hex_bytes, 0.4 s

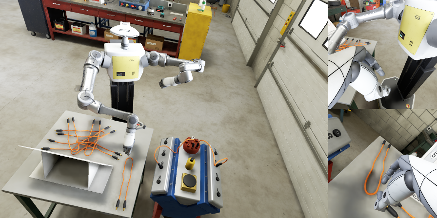R -74 1126 784, 0 100 0, -13 0 -99, 10, tips 17 32 122, 18 70 124, 7 47 80, -11 44 71. L 122 857 1247, -15 79 59, 96 -4 29, 15, tips 15 -29 134, 16 -73 135, 7 -46 80, -11 -44 71. Base. Camera 1200, 10 66 74, 99 -14 0

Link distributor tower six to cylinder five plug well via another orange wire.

8588359DD7EC815801E70800800800800800800800800800800800800800800800800800800DB1800800800800800800800800800800800800800800800
